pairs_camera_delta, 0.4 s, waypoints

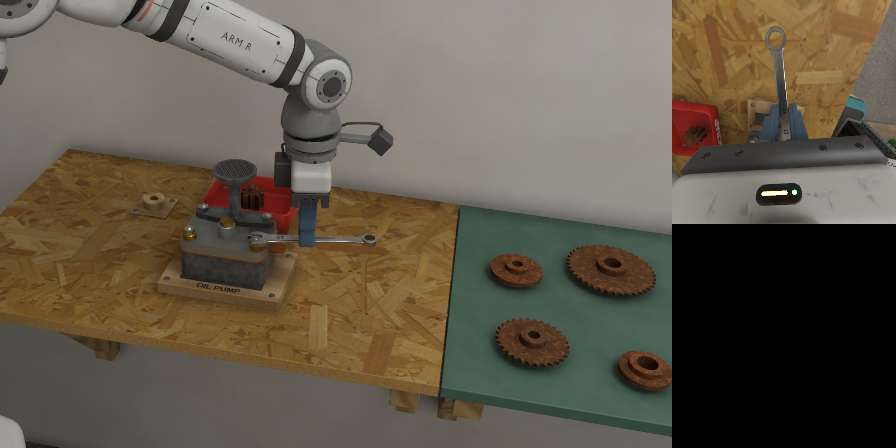R -39 12 1075, -6 84 54, 5 54 -84, 13. Camera 685, 6 -84 -53

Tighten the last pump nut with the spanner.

position x=-5 y=+15 z=-26 rotation rx=-2.2 ry=+18.1 rz=+11.4 grip=-13
